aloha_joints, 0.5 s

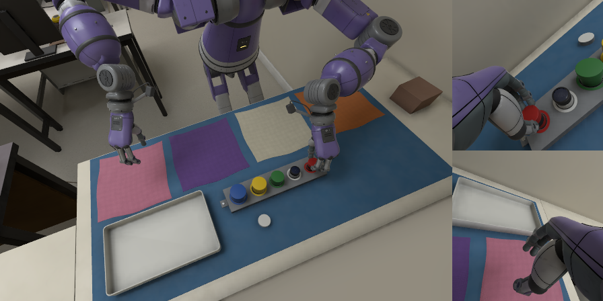R joints 59 124 -63 131 -133 34 -97, 328 -486 138, 0 1 -100, 84 -54 0, 50, tips 15 14 125, 24 79 126, 6 79 126, -10 40 66. L joints 96 29 -84 103 36 -74 68, 548 16 61, 0 0 -100, -99 17 0, 24, tips 15 -26 124, 24 -65 126, 5 -66 125, -10 -43 56. Torso joints 412. Base. Camera 773 -317 674, -52 13 -84, 37 93 -9
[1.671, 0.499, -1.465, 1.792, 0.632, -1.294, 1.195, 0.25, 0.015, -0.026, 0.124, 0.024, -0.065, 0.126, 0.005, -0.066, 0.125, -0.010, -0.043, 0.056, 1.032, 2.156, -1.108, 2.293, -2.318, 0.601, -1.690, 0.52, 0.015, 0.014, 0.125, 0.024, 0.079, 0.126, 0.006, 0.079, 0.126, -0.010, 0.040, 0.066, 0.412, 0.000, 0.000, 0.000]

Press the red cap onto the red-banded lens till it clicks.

[1.655, 0.519, -1.453, 1.803, 0.627, -1.263, 1.204, 0.10, 0.019, -0.061, 0.110, 0.021, -0.046, 0.118, 0.005, -0.050, 0.118, -0.010, -0.043, 0.056, 1.032, 2.156, -1.107, 2.293, -2.318, 0.601, -1.689, 0.52, 0.015, 0.014, 0.125, 0.024, 0.079, 0.126, 0.006, 0.079, 0.126, -0.010, 0.041, 0.066, 0.412, 0.000, 0.000, 0.000]
